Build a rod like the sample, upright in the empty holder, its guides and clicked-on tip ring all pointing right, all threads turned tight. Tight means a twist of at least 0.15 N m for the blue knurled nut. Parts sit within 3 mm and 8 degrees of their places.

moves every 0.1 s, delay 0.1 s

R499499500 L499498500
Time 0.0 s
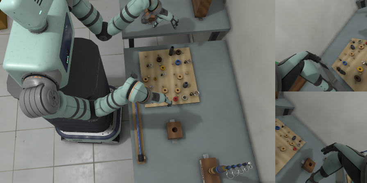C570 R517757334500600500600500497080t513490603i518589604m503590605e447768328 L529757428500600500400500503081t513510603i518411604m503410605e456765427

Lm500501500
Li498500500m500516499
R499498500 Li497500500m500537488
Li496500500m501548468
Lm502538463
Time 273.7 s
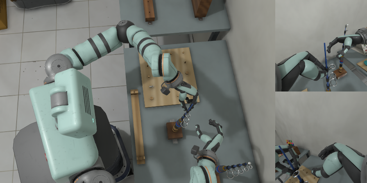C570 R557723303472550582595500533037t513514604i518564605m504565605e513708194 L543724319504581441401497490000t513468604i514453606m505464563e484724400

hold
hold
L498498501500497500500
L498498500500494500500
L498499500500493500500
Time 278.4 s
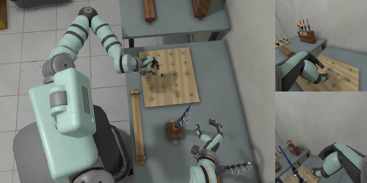C570 R557723303472550582595500533037t513514604i518564605m504565605e513708194 L517778383552582475459499409010t513477604i513445606m505464563e436748429

L498542525501483500500e482555482
L504545519501484500500e488557474
L510546512501486500500e494556467
L513541506501489500500e500546468
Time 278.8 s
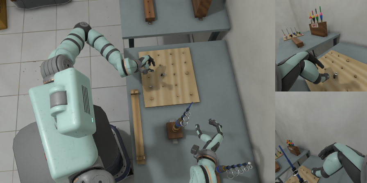C570 R557723303472550582595500533037t513514604i518564605m504565605e513708194 L517798394556582489482499402010t513477604i513445606m505464563e430772419

L512530502e502530475
L508516499500498499500e502517484
L503505498
L501500499
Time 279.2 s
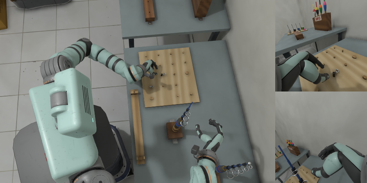C570 R557723303472550582595500533037t513514604i518564605m504565605e513708194 L521810395557582494490499401010t513477604i513445606m505464563e430781412

hold
hold
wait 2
L500498499
hold
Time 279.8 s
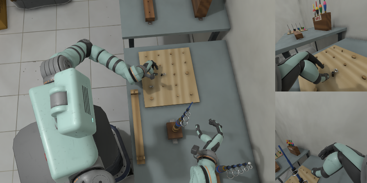C570 R557723303472550582595500533037t513514604i518564605m504565605e513708194 L522810395557582494490500401010t513477604i513445606m505464563e430781412

hold
hold
L503504500e502505494
L507510499500501500500e502510489
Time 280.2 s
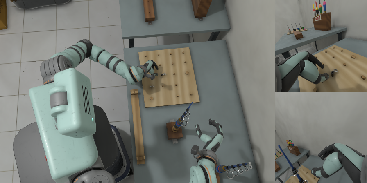C570 R557723303472550582595500533037t513514604i518564605m504565605e513708194 L523810395557582494490500401010t513477604i513445606m505464563e431781411

L509513499e503511487
L510514499500501500500t500498500i500503500e503511487
L509513499i500503499e503510487
L507511500500501500500t500495499i500506498m500500498e502509488
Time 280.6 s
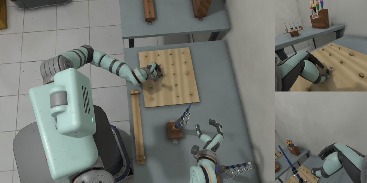C570 R557723303472550582595500533037t513514604i518564605m504565605e513708194 L527816394557582493488500401009t513476604i513446606m505464563e431785406

L503505500t499500500i500501500m500500499e501505493
Lt500498499i500503499e501502497
Lt500498500i500503500m500500498
Lt500497501i500502501m500500501
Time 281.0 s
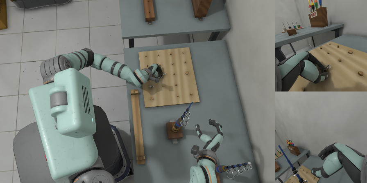C570 R557723303472550582595500533037t513514604i518564605m504565605e513708194 L528819394556582492488499401004t513473604i513450604m505464561e432788403

Lt500498501i500501501
L500499500t500497501i500502501
Lt500498499i500502499
Lt500494498i501506498m500500498
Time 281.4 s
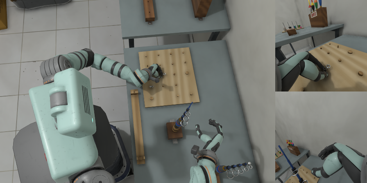C570 R557723303472550582595500533037t513514604i518564605m504565605e513708194 L528819394557582493488500401001t513471605i513452606m505464562e432788403

Lm500500497
hold
Lm500500497
Lt501495499m500500497
hold
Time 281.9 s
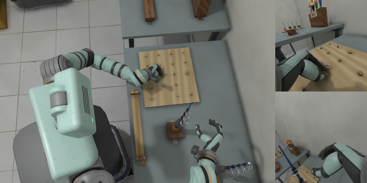C570 R557723303472550582595500533037t513514604i518564605m504565605e513708194 L528819394557582493488500401000t513470604i514453605m505463558e432788403

hold
L499495500
L499490500m500500498e499504495
L499483500e499507491
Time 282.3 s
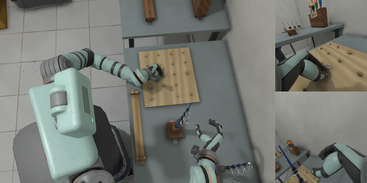C570 R557723303472550582595500533037t513514604i518564605m504565605e513708194 L528817394557582492488499401000t513470604i514453605m505463557e432789402

L499475499501501499500
L499465498501505500500
L500456497500509500500e506490511
L500455498500514500500
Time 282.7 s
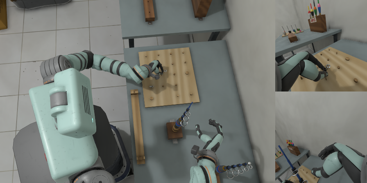C570 R557723303472550582595500533037t513514604i518564605m504565605e513708194 L529803393556582489480500402000t513470604i514453605m505463555e433788403

L500458498500517500500
L500459498500519500500
L501459498500519500500e504475525
L501460497499519500500e505473524
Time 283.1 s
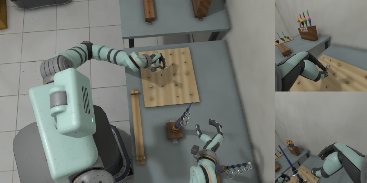C570 R557723303472550582595500533037t513514604i518564605m504565605e513708194 L529785392551582474454500411000t513470604i514453605m505463555e434779412

L501461495499519499500e505474520
L501461494500519499500
L502462493500519500500
L502463491499519500500
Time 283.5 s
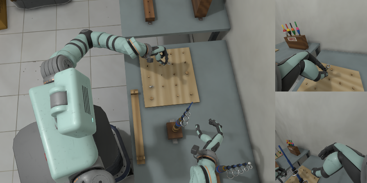C570 R557723303472550582595500533037t513514604i518564605m504565605e513708194 L530768389541582461431500428000t513470604i514453605m505463555e436767421

L503463490499518500500e511472512
L503464488500518500500
L503465487500519500500
L503466485499519500500
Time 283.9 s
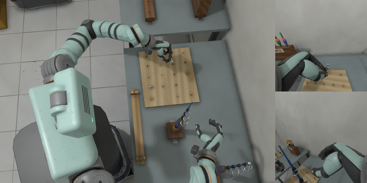C570 R557723303472550582595500533037t513514604i518564605m504565605e513708194 L531753383528582451413500450000t513470604i514453605m505463555e442756425

L503466483499519500500
L504467482500519499500
L504467480500519499500e526485493
L504468479500519500500e528485491
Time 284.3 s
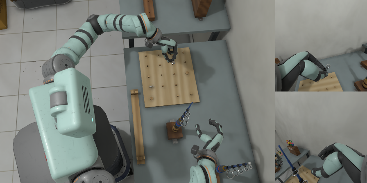C570 R557723303472550582595500533037t513514604i518564605m504565605e513708194 L533739375513582444403500477000t513470604i514453605m505463555e451747424

L505469478500518500500e529483489
L505469475499518500500e530482486
L505467471499517500500
L506465466500512500500
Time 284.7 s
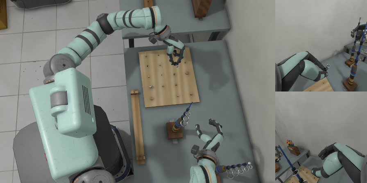C570 R557723303472550582595500533037t513514604i518564605m504565605e513708194 L535726364497582443400500505000t513470604i514453605m505463555e464738419

L507463463500506499500
L506462461
L506461461
L506461461500500500500e525470471
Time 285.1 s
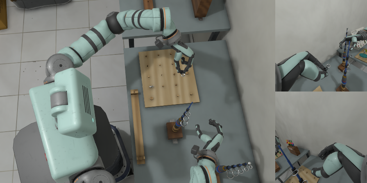C570 R557723303472550582595500533037t513514604i518564605m504565605e513708194 L539709347494582443401500510000t513470604i514453605m505463555e476724410

L506463461
L505471458
L504480458499500499500
L502490467
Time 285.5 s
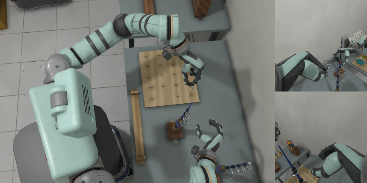C570 R557723303472550582595500533037t513514604i518564605m504565605e513708194 L542697329493582443401499511000t513470604i514453605m505463555e485712397

L500498479
L499500489
L499500495
hold
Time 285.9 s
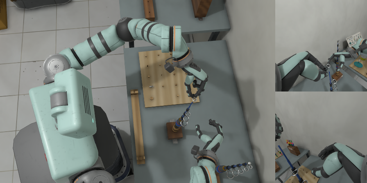C570 R557723303472550582595500533037t513514604i518564605m504565605e513708194 L543697322494582443401500511000t513470604i514453605m505463555e487711393

hold
hold
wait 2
L498499502
L497499502
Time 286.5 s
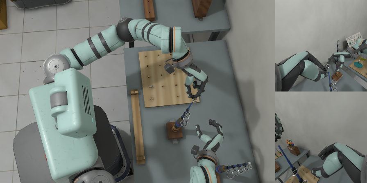C570 R557723303472550582595500533037t513514604i518564605m504565605e513708194 L543697322494582443401500511000t513470604i514453605m505463555e487711393

hold
hold
hold
L499500496500504500500
L500501493500509500500
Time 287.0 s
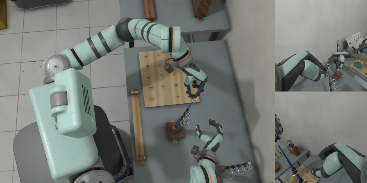C570 R557723303472550582595500533037t513514604i518564605m504565605e513708194 L543697322493582443401500512000t513470604i514453605m505463555e487711393

L501502493500509500500
L500502494500507499500
L499503497500504499500
L498504499
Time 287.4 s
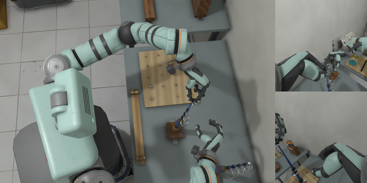C570 R557723303472550582595500533037t513514604i518564605m504565605e513708194 L544699319487582444403500524000t513470604i514453605m505463555e489713390

L498507500
L498511501
L499517501e501518502
L499522501e501522502
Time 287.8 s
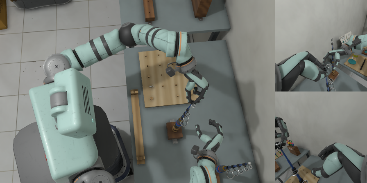C570 R557723303472550582595500533037t513514604i518564605m504565605e513708194 L544704319487582444403500524000t513470604i514453605m505463555e489718391

L498520501
L498513501
hold
L498500500
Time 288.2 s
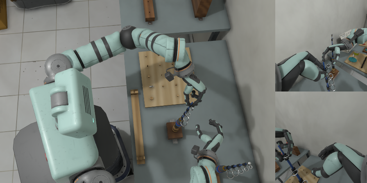C570 R557723303472550582595500533037t513514604i518564605m504565605e513708194 L544712319487582444403500524000t513470604i514453605m505463555e489723392

hold
hold
Lt501496499i500503499
Lt500499500i500501500
Lt500501500i500499500
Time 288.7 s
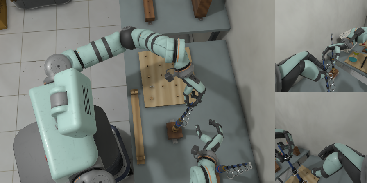C570 R557723303472550582595500533037t513514604i518564605m504565605e513708194 L544712319487582444403500524000t513470604i513452605m505463555e489723392

Lt500501500i500499500
Lt500502500i500498500
Lt500503500i500497500
Lt500505500i500495500m500500501
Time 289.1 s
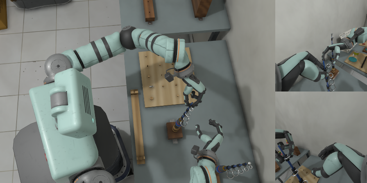C570 R557723303472550582595500533037t513514604i518564605m504565605e513708194 L544712319487582444403500524003t513472605i513451605m505463555e489723392

Li500495500m500499503
Li499496500
Lm500499503
L498499501m500500502
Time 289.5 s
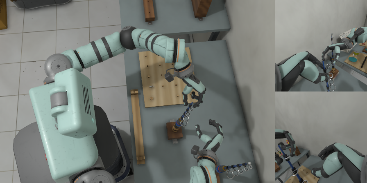C570 R557723303472550582595500533037t513514604i518564605m504565605e513708194 L544712319487582444403500524010t513476605i513445605m505462558e489723392

L498506501i500499500m500500502
L498513500m500500502
L498517500
L498519500500499500500
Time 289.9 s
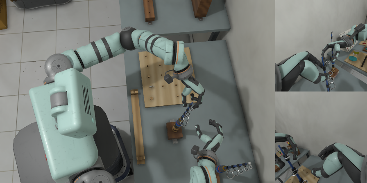C570 R557723303472550582595500533037t513514604i518564605m504565605e513708194 L543717319487582444403500524010t513476605i513444605m506463560e488727393

L498517500m500500501
L498514501
L498507501
Lm500501501
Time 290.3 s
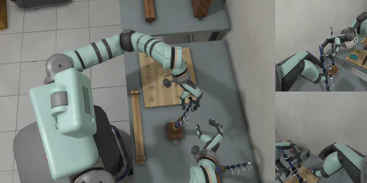C570 R557723303472550582595500533037t513514604i518564605m504565605e513708194 L543724319487582444403500523010t513477605i513444605m506463561e487732394

L499499500
hold
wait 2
L499498500t500497500i500502500
Lt500495500i500504500
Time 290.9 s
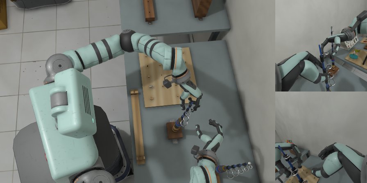C570 R557723303472550582595500533037t513514604i518564605m504565605e513708194 L544724318487582444403500523010t513476605i513444605m506463562e487732394

Li500504500
Lt499495500i500504500
Lt499496500i500505500
hold
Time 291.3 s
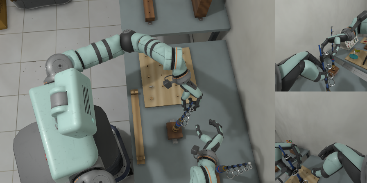C570 R557723303472550582595500533037t513514604i518564605m504565605e513708194 L544724318487582444403500523003t513472605i513448605m506464562e487732394

Lt501496499i501504499
Lt501495498i501505498m500500497
Lt501493498i501506498
hold
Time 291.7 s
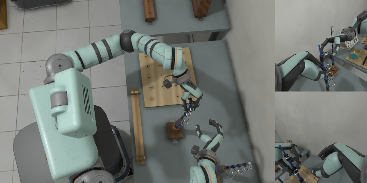C570 R557723303472550582595500533037t513514604i518564605m504565605e513708194 L544724318487582444403500523000t513470604i513451605m506463561e487732394

L498498500500499500500m500500497
L498498500500497500500
L498498501499495500500m500500497
L498498501499493500500
